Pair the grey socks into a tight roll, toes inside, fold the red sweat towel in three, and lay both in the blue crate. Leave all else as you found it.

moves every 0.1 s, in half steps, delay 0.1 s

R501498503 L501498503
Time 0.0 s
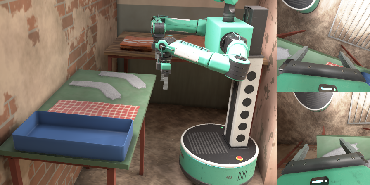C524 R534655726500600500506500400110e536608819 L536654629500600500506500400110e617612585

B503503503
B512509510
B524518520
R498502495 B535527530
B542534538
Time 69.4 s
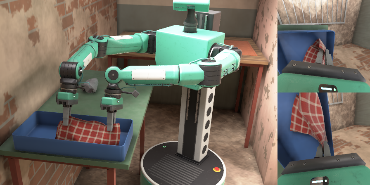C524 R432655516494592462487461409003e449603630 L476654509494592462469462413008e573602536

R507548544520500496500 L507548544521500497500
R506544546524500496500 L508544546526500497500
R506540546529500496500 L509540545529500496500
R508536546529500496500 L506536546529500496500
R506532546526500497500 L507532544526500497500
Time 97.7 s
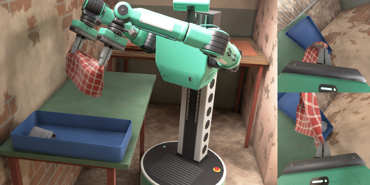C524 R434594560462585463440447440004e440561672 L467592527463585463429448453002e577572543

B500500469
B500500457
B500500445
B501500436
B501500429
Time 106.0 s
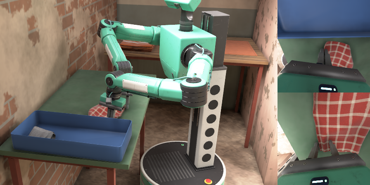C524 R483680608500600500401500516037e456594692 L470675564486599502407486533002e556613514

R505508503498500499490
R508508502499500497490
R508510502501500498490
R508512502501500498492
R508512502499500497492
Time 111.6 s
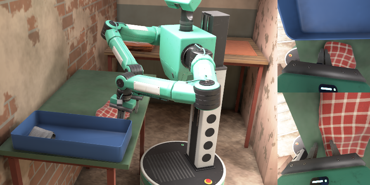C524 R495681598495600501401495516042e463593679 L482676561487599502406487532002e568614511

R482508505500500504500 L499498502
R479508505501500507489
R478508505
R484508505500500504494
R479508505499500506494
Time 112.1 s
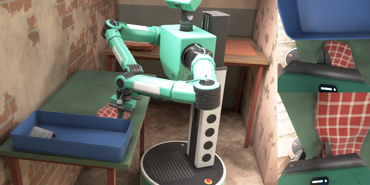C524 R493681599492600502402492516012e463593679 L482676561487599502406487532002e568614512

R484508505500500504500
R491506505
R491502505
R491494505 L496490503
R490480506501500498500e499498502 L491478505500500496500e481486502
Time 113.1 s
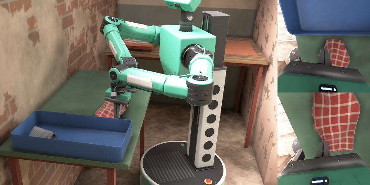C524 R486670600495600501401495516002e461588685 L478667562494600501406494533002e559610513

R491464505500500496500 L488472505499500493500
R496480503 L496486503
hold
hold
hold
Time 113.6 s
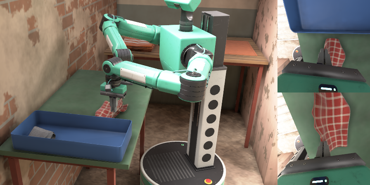C524 R483662601499600501401499516002e460586688 L475661563499600500405499533002e554607514

R497484505 L496482503
R492464507499500502500 L492464503
R483436507500500504500 L485436504500500504500
R478416509500500504500 L482416505500500504500
R475404510502500505500 L479404505499500506500
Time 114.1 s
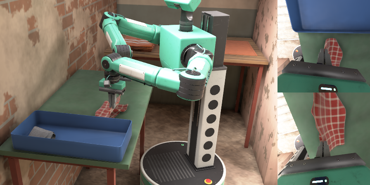C524 R481656601497600501401497516002e460582690 L473654563498600500406498533002e553605515

R474402512501500507500 L479402505500500504500e482464509
R481400511 L483400503502500505500e486458511
R489400508500500504500 L490400502502500505500
R502400505502500505500 L503400504499500506500
R514398503502500505500 L512400504
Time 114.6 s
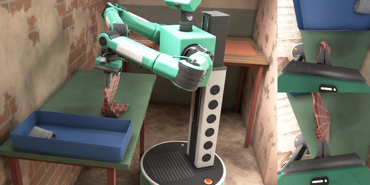C524 R475633603493600501402493516002e464570695 L468631564494600502406493533002e550596517

R521400502500500504500 L517400502500500504500
R521400502500500504500 L517398502e500464509
R521400502500500504500 L518398500501500503500e509446513
R521402502 L520402501498500504500e516434517
R528410503501500503500 L526408502e525434517
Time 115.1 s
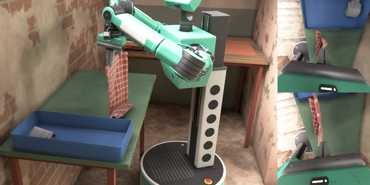C524 R479604603488599502402488516002e472558694 L472603564490599502406489533002e550586520

R533418501501500503500 L531416500499500502500e530440515
R538426499500500504500 L537424498501500503500e538446514
R541430498e552456490 L539428497e541448516
R543432499e560452492 L541430498501500503500e539456515
R542432501501500503500e559458489 L540430500e530466512
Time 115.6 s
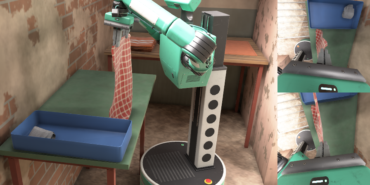C524 R487583602485599503402485516002e483547691 L480582563487599502406487533002e560570523

R540434500e561460490 L538432499499500502500e529466514
R538438499501500503500e559466489 L534438499499500502500e526468515
R531448500499500502500e544478488 L530448499
R523466503 L521466502499498502500
R510484503 L510484503
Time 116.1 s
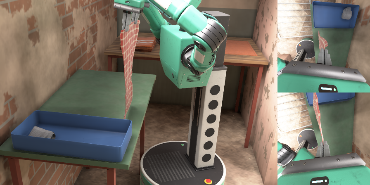C524 R497567601484599503403483516002e498537689 L489565561485599503407485533002e567561527

hold
hold
hold
L503496504
hold
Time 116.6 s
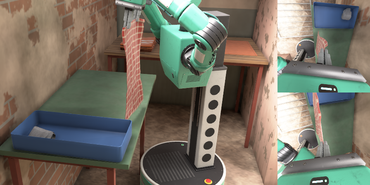C524 R498565600484599503403484516002e499537688 L490564561485599503407484532002e568561527

hold
R502498505
hold
hold
hold
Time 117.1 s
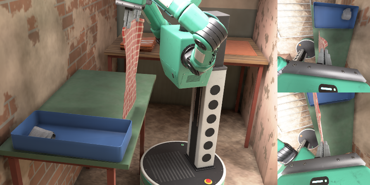C524 R498565601484599503403483516002e499537689 L490563561484599503407484532002e568561527

hold
hold
hold
hold
hold
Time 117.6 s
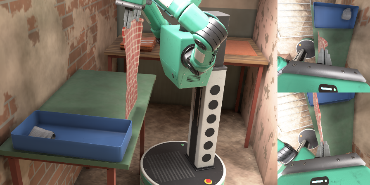C524 R498565601484599503403483516002e499537689 L490563561484599503407484532002e568561527

hold
hold
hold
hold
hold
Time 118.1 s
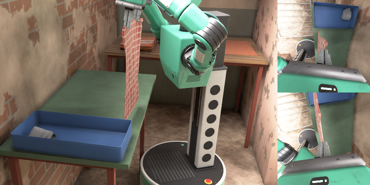C524 R498565601484599503403483516002e499537689 L490563561484599503407484532002e568561527

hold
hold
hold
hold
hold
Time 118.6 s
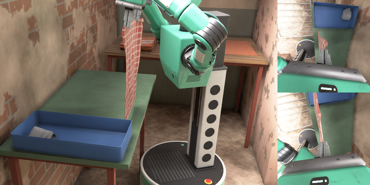C524 R498565601484599503403483516002e499537689 L490563561484599503407484532002e568561527

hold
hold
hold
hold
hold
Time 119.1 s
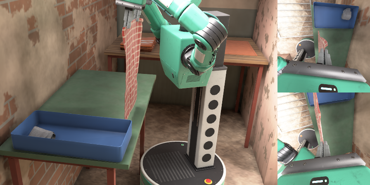C524 R498565601484599503403483516002e499537689 L490563561484599503407484532002e568561527

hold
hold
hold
Re510496498
Re521488502
Re527482504
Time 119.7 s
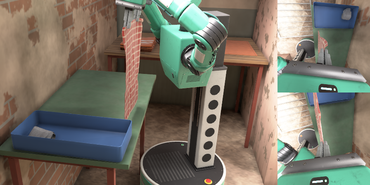C524 R498565601484599503403484516002e500536689 L490563561484599503407484532002e568561527

R505498503e526484502 L505498503
R510498503e522490500 L511500501500500504500
R520502501e517494497 L518502500501500507500
R531504500499500497500e512498495 L528502498500502509500
R538504499498500495500e508500493 L535502497501500512500
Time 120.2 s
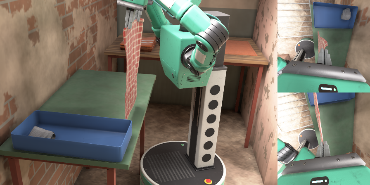C524 R500566600484599503403484516002e506532690 L492564561482598503407482532002e570562526

R540504500499500493500 L537504498501500512500
R540504500 L537502498501500512500
R541506498500500496500 L535504497502500514500
R541506498499500493500 L537504498502500514500
R540504500499500493500 L537504498500500513500
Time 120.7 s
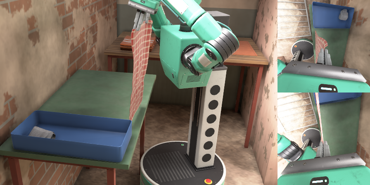C524 R510567599488599502402488516002e508532689 L501565560471596505410471532002e579570521

R538504499 L535504497501500512500
R538508499500500496500 L534506499501500512500
R531522500500500496500 L530518499502500510500
R521542502e480510495 L521540499
R510560503499500497500e472514497 L511560501500500500500
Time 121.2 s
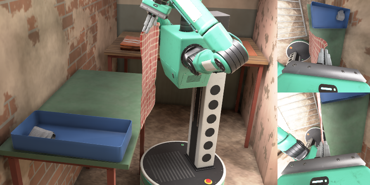C524 R518569597492600501402492516002e509532688 L509567558462592506413462532002e587579518

R503572504e472514497 L504572502500500496500
R496576504e474514498 L496578503499500493500
R486580506e472514497 L491580505498500490500
R472580506501500503500e470516498 L479578505497500487500
R460576509e467520499 L467578508496500485500
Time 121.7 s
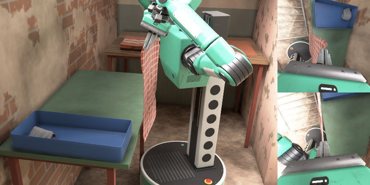C524 R519589597493600501402493516002e502535688 L510587558465594506412465532002e591590515

R443570512501500503500 L450572511496500485500
R424562514499500502500 L431564513497500487500
R410554515499500502500 L418556513499500488500e441462506
R403552516499500502500 L412554515498500490500e432458511
R403550516501500503500 L410552515497500492500
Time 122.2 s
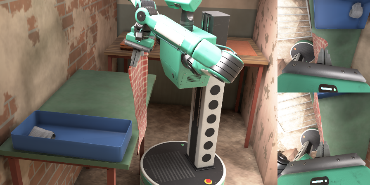C524 R502607600492600502402491516002e491541691 L495605561478597504408478532002e581585515

R403552516500500504500 L408554515499500493500
R401554516 L406556514498500495500
R400558517 L405558516499500497500
R400558517e458538508 L403560516499500497500e410486524
R400560517501500503500 L401560516499500497500e405488529
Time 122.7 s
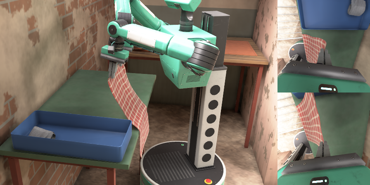C524 R477622604490599502402490516002e479549695 L471621564485599502407485532002e560579520

R403558516 L403558515499500497500
R403560516500500504500 L405560516
R403560515 L405562516498500499500
R408558515 L408560515
R410558515498500504500 L412560515499500502500
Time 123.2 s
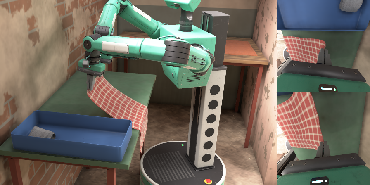C524 R451638608488599502402488516002e469560698 L445637568488599502406488533002e536579528

R412560516500500504500 L415560514e422526540
R412560515500500504500 L413558513500500504500
R412558515 L413558513
R415556514500500504500 L416558512
R421554515 L422554513
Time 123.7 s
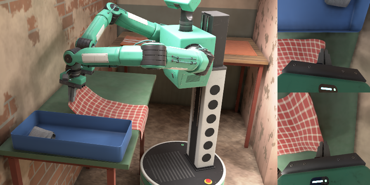C524 R427655612486599502402486516002e461574698 L422654572487599502406487533002e516586539

R428548514 L427548513
R433544514 L432542511
R437540511e492552480 L437540511
R441538511 L442538509
R446532509 L447534507
